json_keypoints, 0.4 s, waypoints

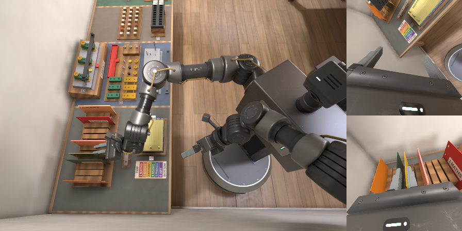R 783 -351 171, 82 -44 -38, -49 -87 -5, 15. L 432 -95 285, 59 -19 -78, -80 1 -61, 110. Base. Camera 575 22 1063, -18 -34 -92, -85 53 -3
{"right": {"points": [684.6, -298.5, 215.8, 791.1, -336.1, 171.5, 774.0, -366.5, 169.9]}, "left": {"points": [360.9, -72.4, 378.8, 380.5, -94.6, 245.6, 483.8, -95.8, 324.4]}, "base": [0.0, 0.0, 0.000]}

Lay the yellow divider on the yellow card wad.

{"right": {"points": [700.5, -292.8, 193.7, 805.1, -338.1, 152.4, 786.4, -367.6, 152.2]}, "left": {"points": [360.4, -73.8, 379.2, 379.8, -95.7, 245.9, 483.4, -96.1, 324.5]}, "base": [0.0, 0.0, 0.001]}
